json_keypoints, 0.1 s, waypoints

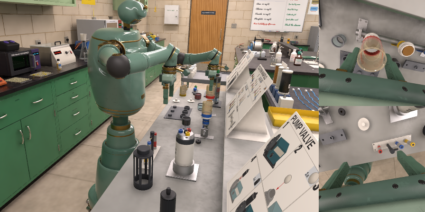R 360 -258 277, 0 1 -100, 0 -100 -1, 110. L 533 250 212, -1 0 -100, 2 -100 0, 56. Base. Camera 602 -1402 645, -23 92 -33, 97 25 3
{"right": {"points": [359.9, -258.5, 397.2, 360.1, -192.9, 277.5, 360.2, -322.9, 276.8]}, "left": {"points": [533.7, 250.2, 332.2, 533.4, 211.9, 212.3, 532.0, 288.1, 212.2]}, "base": [0.0, 0.0, 0.000]}

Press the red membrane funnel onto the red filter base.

{"right": {"points": [360.0, -257.8, 397.0, 360.0, -192.8, 277.0, 360.0, -322.8, 277.0]}, "left": {"points": [532.0, 248.8, 315.0, 532.8, 215.7, 195.0, 531.9, 282.3, 195.1]}, "base": [0.0, 0.5, 0.000]}
